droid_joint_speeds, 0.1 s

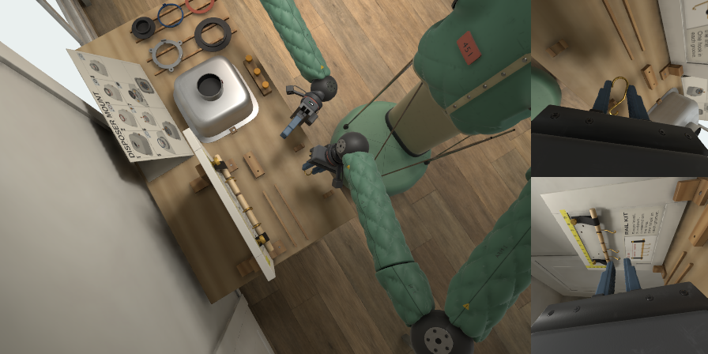R joints 66 55 -125 131 -66 -79 19, 562 -162 192, 93 34 13, 17 -10 -98, 17. L joints 84 25 -119 130 35 -75 -16, 544 -32 131, 46 -13 -88, 60 -68 42, 28. Torso joints 783. Base. Camera 768 76 1261, -7 -14 -99, -86 52 -1

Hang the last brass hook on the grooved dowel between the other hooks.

[-0.45, 0.06, 0.22, -0.08, -0.45, -0.04, -0.07, 0.85, 0.23, -0.36, 0.18, -0.33, 0.76, -0.16, -0.29, 1.00, 0.003, 0.000, 0.000, 0.00]
